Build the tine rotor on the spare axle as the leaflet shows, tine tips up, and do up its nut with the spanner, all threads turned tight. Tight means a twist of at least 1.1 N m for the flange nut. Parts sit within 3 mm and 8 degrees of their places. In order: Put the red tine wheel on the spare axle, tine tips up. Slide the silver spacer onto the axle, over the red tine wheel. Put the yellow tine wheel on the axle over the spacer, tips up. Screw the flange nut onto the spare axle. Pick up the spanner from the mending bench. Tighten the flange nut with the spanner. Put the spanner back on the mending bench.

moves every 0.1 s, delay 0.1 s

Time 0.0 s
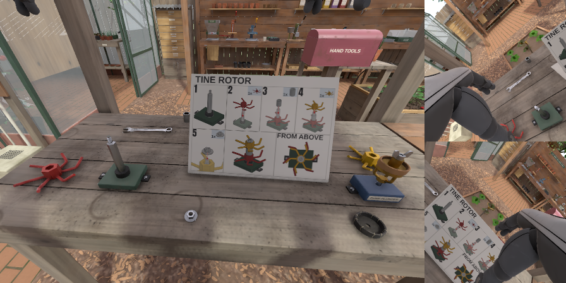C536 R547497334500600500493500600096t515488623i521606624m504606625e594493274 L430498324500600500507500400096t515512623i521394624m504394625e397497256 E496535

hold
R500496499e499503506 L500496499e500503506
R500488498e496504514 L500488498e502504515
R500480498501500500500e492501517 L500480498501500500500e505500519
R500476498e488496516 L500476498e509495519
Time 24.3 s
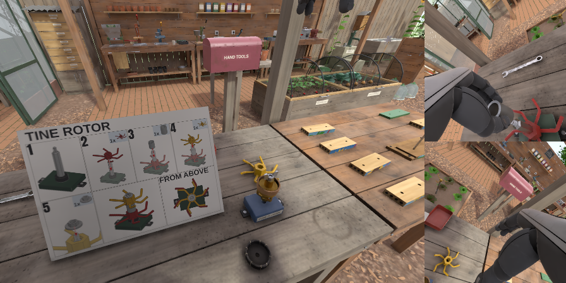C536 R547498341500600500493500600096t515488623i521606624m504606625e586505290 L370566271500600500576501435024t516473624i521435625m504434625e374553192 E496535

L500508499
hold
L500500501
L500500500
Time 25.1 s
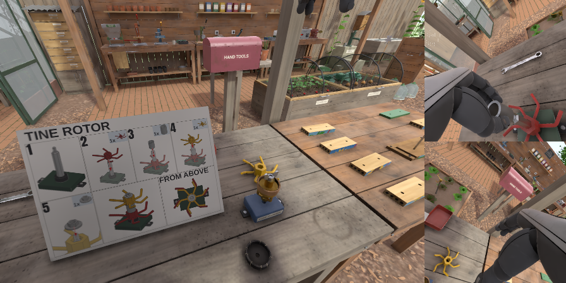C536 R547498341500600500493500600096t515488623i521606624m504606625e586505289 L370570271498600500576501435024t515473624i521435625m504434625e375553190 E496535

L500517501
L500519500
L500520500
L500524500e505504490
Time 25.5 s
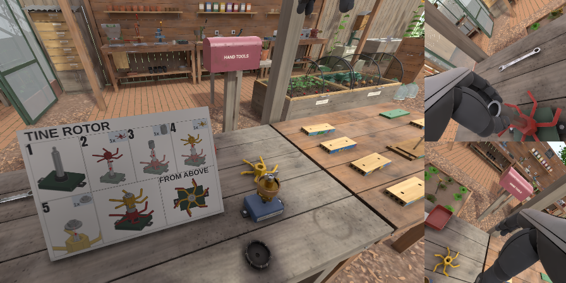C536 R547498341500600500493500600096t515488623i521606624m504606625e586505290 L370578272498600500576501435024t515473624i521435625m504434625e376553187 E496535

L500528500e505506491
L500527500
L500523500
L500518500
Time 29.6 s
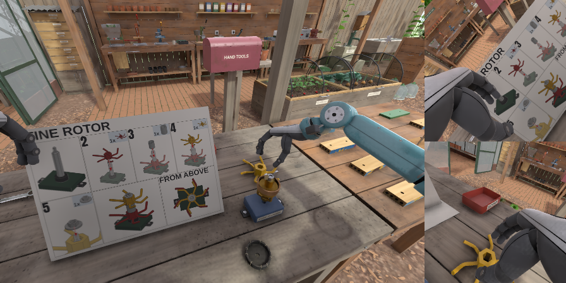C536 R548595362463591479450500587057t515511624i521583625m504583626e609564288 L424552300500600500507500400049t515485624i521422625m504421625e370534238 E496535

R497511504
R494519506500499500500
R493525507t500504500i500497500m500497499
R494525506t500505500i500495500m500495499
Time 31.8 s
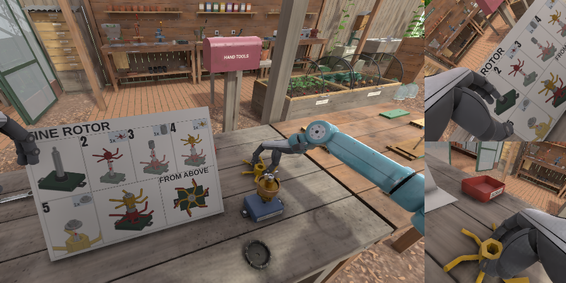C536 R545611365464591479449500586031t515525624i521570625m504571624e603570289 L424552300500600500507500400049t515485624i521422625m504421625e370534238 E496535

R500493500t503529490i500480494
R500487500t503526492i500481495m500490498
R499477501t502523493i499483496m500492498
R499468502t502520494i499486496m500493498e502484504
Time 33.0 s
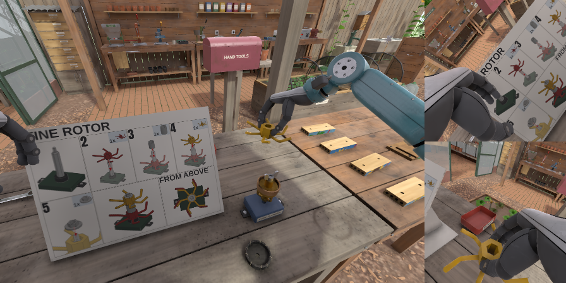C536 R544563362464591479450500586032t515523624i521570625m504571626e606548293 L424552300500600500507500400049t515485624i521422625m504421625e370534238 E496535

R497464459t502517496m500494498
R495468465t502518496i499488497
R495479475t502519495
R497487485
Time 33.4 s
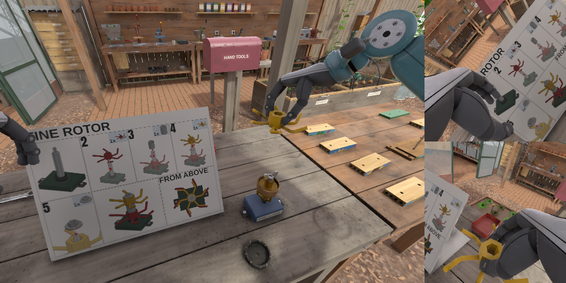C536 R542549346464591479450500586032t515523624i521570625m504571625e612544288 L424552301500600500507500400049t515485624i521422625m504421625e370534238 E496535

R499495493
R499497498
hold
hold
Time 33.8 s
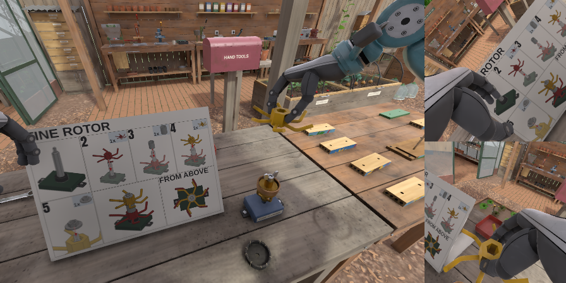C536 R542547343464591479450500586032t515524624i521570625m504571625e612543288 L424552301500600500507500400049t515485624i521422625m504421625e370534238 E496535

hold
B498503499
B496509498
B493516497
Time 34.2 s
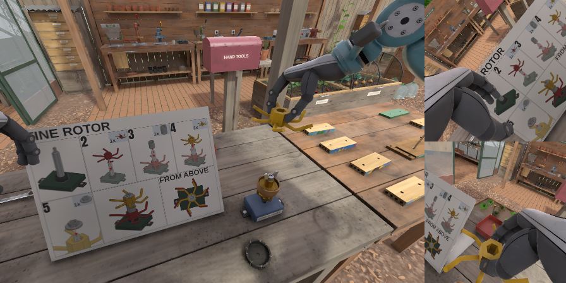C536 R542547343464591479450500586032t515524624i521570625m504571625e611543288 L424552300500600500507500400049t515485624i521422625m504421625e369534238 E496535

B491522495
B489528494
B486533492
B484538491
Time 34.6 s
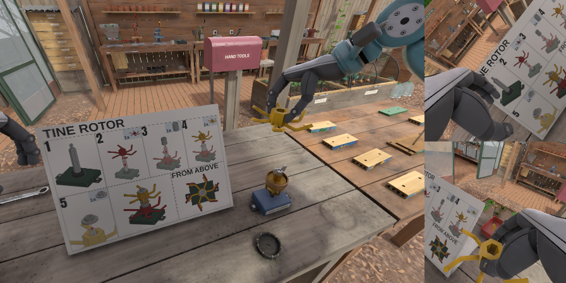C536 R542547343464591479450500586032t515524624i521570625m504571625e612543288 L424552300500600500507500400049t515485624i521422625m504421625e370534238 E496535

B482544490
B480549489
B479553488
B477556487
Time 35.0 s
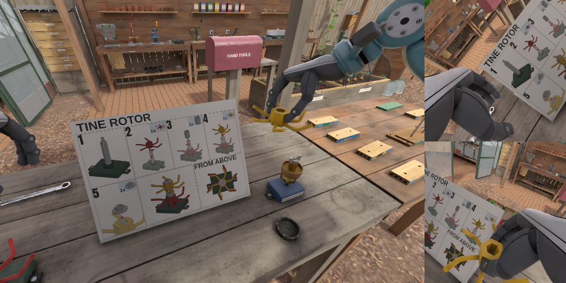C536 R542547343464591479450500586032t515524624i521570625m504571625e612543288 L424552301500600500507500400049t515485624i521422625m504421625e370534238 E496535

B476559486
B475562486
B474564485
R500499500 B473566485
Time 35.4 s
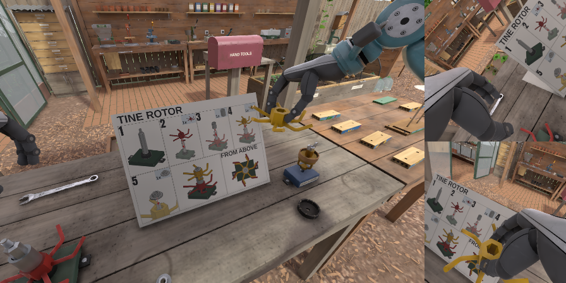C536 R542547343464591479450500586032t515524624i521570625m504571625e612543288 L424552301500600500507500400049t515485624i521422625m504421625e370534238 E496535

B473567485
B473567485
L500500500 B473566484
B473565485
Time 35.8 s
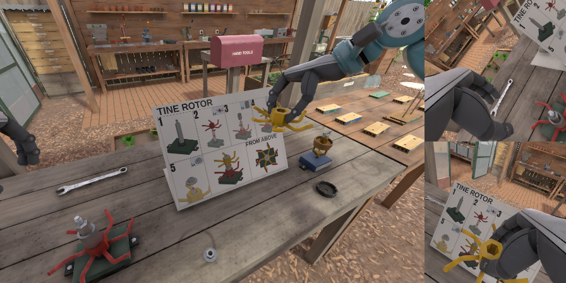C536 R542547343464591479450500586032t515524624i521570625m504571625e612543288 L424552301500600500507500400049t515485624i521422625m504421625e370534238 E496535

B474564485
B475562486
B476560486
B477556487
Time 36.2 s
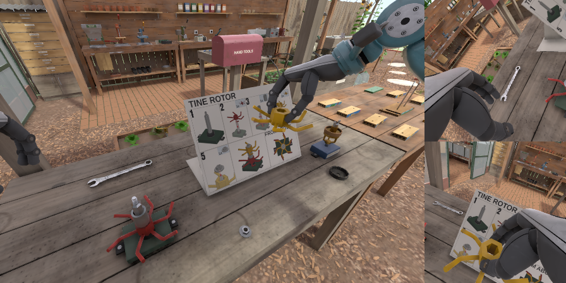C536 R542547343464591479450500586032t515524624i521570625m504571625e612543288 L424552301500600500507500400049t515485624i521422625m504421625e370534238 E496535

B479552488
B481548489
B482543490
B484538491
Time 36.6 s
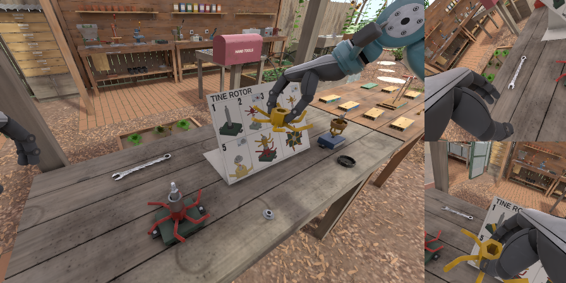C536 R542547343464591479450500586032t515524624i521570625m504571625e612543288 L424552301500600500507500400049t515485624i521422625m504421625e370534238 E496535

B486533492
B489527494
B491521495
B494515497
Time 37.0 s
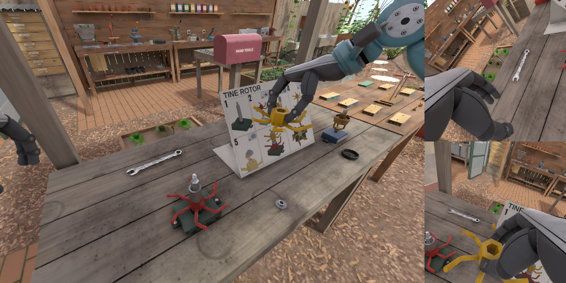C536 R542547343464591479450500586032t515524624i521570625m504571625e612543288 L424552301500600500507500400049t515485624i521422625m504421625e370534238 E496535

B496509498
hold
hold
R497501499500501500500
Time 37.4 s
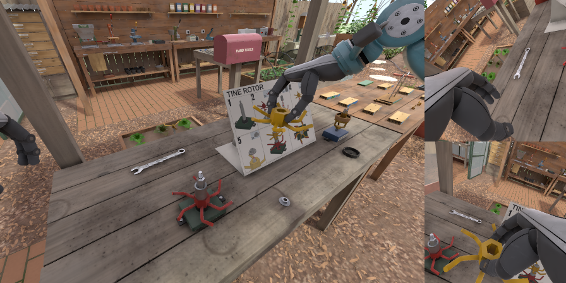C536 R542547343464591479450500586032t515524624i521570625m504571625e612543288 L424552301500600500507500400049t515485624i521422625m504421625e370534238 E496535

R490503496500503500500
R480507492500506500500
R472511490500508500500
R462515487500511500500
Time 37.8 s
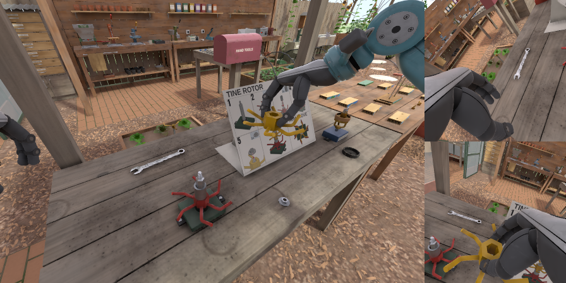C536 R534550341462591482457500590032t515524624i521570625m504571625e611545288 L424552301500600500507500400049t515485624i521422625m504421625e370534238 E496535

R454518484500513500500
R450519482500515501500
R450520482500515501500t503518495m500494498
R451519482500515500500
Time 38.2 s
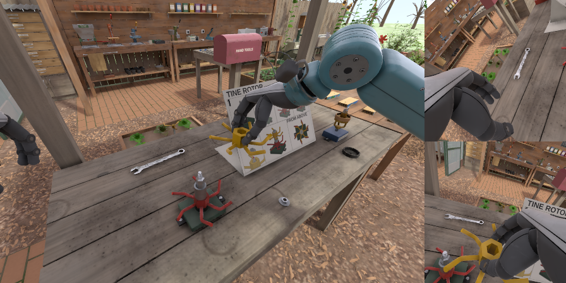C536 R514559334459591490476500597032t515524624i521570625m504571625e603546294 L424552301500600500507500400049t515485624i521422625m504421625e370534238 E496535

R453518483500514500500e463497520
R461517486500512501500e467499516
R472516490499509501500e474502511
R486514495
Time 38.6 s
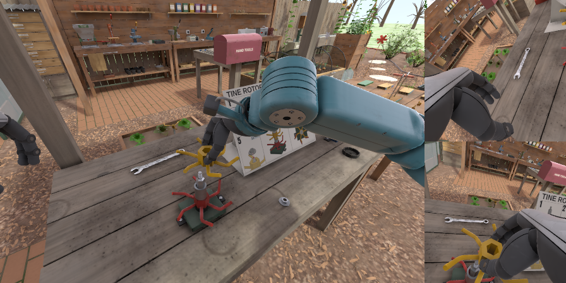C536 R497566328458591497493500600032t516524624i521570625m504571625e590546301 L424552301500600500507500400049t515485624i521422625m504421625e370534238 E496535

R495511498
R500507499500500500500
R501502500
hold
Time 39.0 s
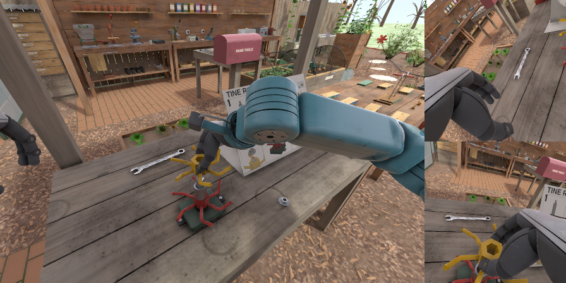C536 R496570328458591497494500600032t516524624i521570625m504571625e589548301 L424552301500600500507500400049t515485624i521422625m504421625e370534238 E496535

hold
R499503501501500499500
R498508502502499498500
R498514501t501519495i500487497
R499517500
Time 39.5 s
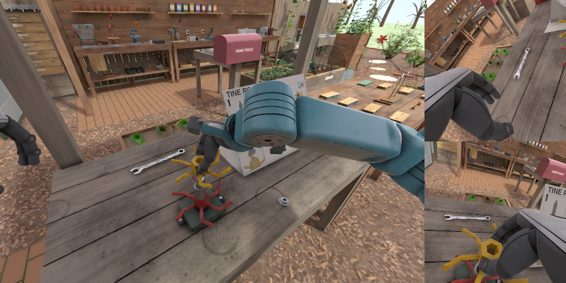C536 R496573329459591499493499600032t516524624i521570625m504571625e588550302 L424552301500600500507500400049t515485624i521422625m504421625e370534238 E496535

R500516500
R500512500
R500510500
R501510500
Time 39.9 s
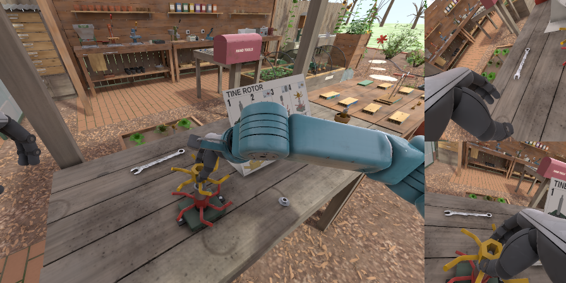C536 R495579329459591499493499600032t516524624i521570625m504571625e588553301 L424552301500600500507500400049t515485624i521422625m504421625e370534238 E496535

hold
R501501500t501518496i500488497
hold
hold
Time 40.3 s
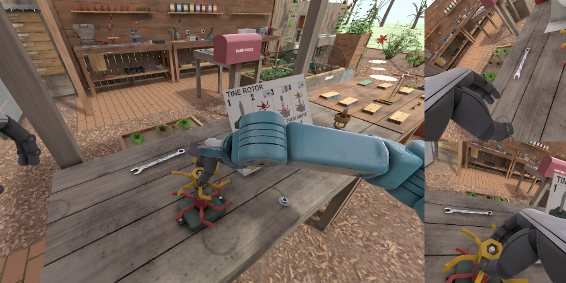C536 R495581328459591499493499600032t516523624i521570625m504571625e589554301 L424552301500600500507500400049t515485624i521422625m504421625e370534238 E496535

R500502501
R500504501t501517496i499489497
R501505500
R501506500t501512497i500492498m500496498
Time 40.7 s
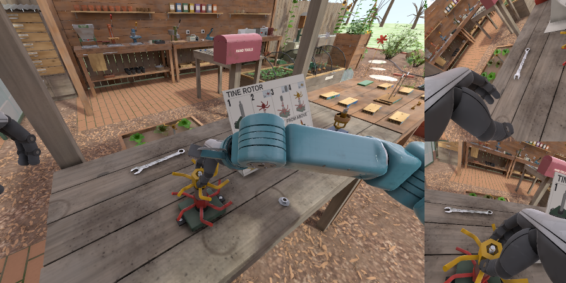C536 R495583329459591498493499600032t516523624i521570625m504570625e589555301 L424552301500600500507500400049t515485624i521422625m504421625e370534238 E496535

R500506500t500504500i500497500m500499500
R500505500t500499500i500501500m500501500
Rt500499500i500501500m500502500
Rt500499500i500502500m500502500
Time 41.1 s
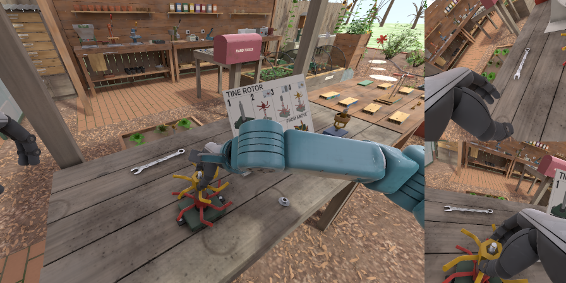C536 R495585329459591499493498600035t516521625i521571626m504571625e589557301 L424552301500600500507500400049t515485624i521422625m504421625e370534238 E496535

Rt500498500i500502500m500503500
Rt500494500i500506500m500505500
Rt499489499i500509500m500509500
Rt499489499m500507500
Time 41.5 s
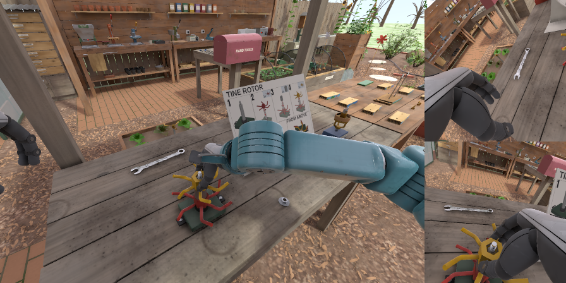C536 R495585329459591499493499600043t516518625i521576626m504576625e589557301 L424552301500600500507500400049t515485624i521422625m504421625e370534238 E496535

Rt499492499
hold
R500498500t500502500
R500495500t500503501
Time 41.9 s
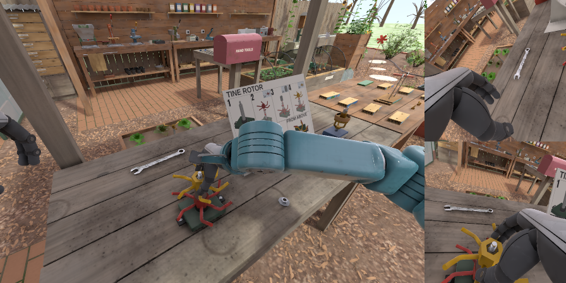C536 R495585329459591499493499600058t515509624i521581626m504582625e589556301 L424552301500600500507500400049t515485624i521422625m504421625e370534238 E496535

R500488500t500503501e500490502
R500481500
R500476500
R500475500
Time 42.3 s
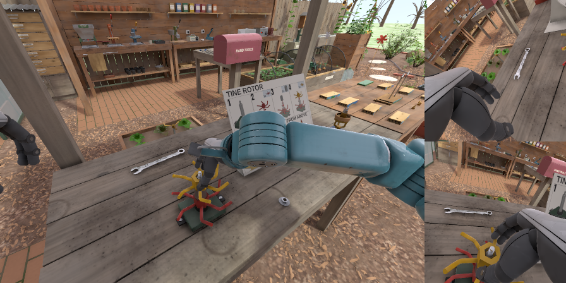C536 R495579328459591499493499600055t515512625i521581626m504582625e588551301 L424552300500600500507500400049t515485624i521422625m504421625e370534238 E496535

R500479500
R500485500
R500492500
hold
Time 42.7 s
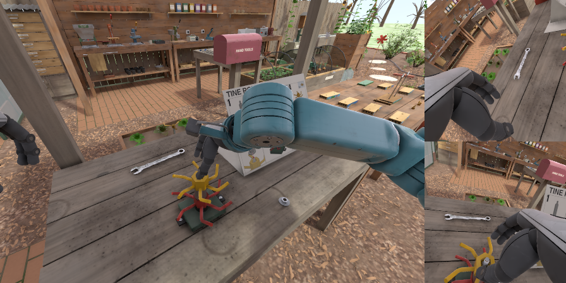C536 R495571328459591498493499600055t515512625i521581626m504582625e588548302 L424552300500600500507500400049t515485624i521422625m504421625e370534238 E496535

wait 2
Ri500501500m500499500
Rt500495501i499507501m500490497
Rt500486501i497516501m501471480
Rt500480499i495519499m502466461
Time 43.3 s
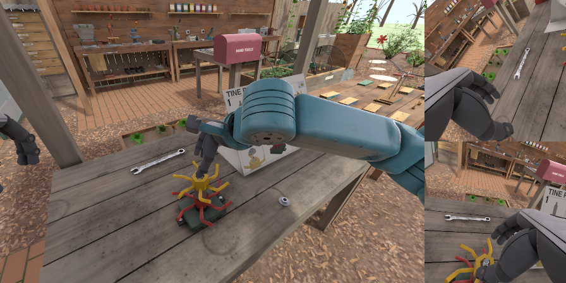C536 R495570328459591499493499600057t515509625i520586626m504574623e588548302 L424552300500600500507500400049t515485624i521422625m504421625e370534238 E496535

Rt500482498i495515497m502477457
Rm501491472
hold
Rm500499496
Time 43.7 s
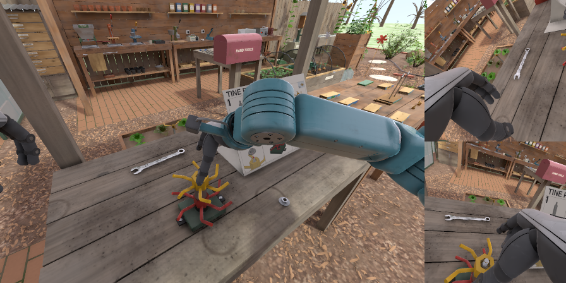C536 R495570328459591499493499600070t515489623i515605624m506544577e588548302 L424552300500600500507500400049t515485624i521422625m504421625e370534238 E496535

Ri500501500
hold
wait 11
R504499501500499499500t500508502i500497501
R511499501500497498500t500514502i500491501
